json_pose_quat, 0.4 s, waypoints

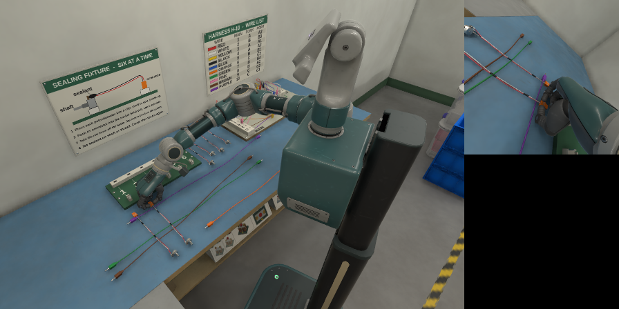R 558 144 796, 3 11 -99, 28 95 11, 1, tips 18 37 105, 18 61 108, 6 45 63, -10 43 56, -22 41 51. Base. Camera -30 578 1608, 38 -66 -65, -87 -50 -1
{"arm": {"position": [0.558, 0.144, 0.796], "rotation": [0.005, 0.144, 0.988, 0.056], "gripper": 0.001, "thumb": [0.018, 0.037, 0.105], "index": [0.018, 0.061, 0.108], "middle": [0.006, 0.045, 0.063], "ring": [-0.010, 0.043, 0.056], "little": [-0.022, 0.041, 0.051]}, "base": [0.000, 0.000, 0.000]}

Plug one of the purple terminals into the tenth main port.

{"arm": {"position": [0.551, 0.127, 0.811], "rotation": [0.008, 0.178, 0.982, 0.060], "gripper": 0.000, "thumb": [0.018, 0.041, 0.103], "index": [0.019, 0.054, 0.104], "middle": [0.007, 0.045, 0.063], "little": [-0.022, 0.042, 0.050]}, "base": [0.000, 0.000, -0.001]}
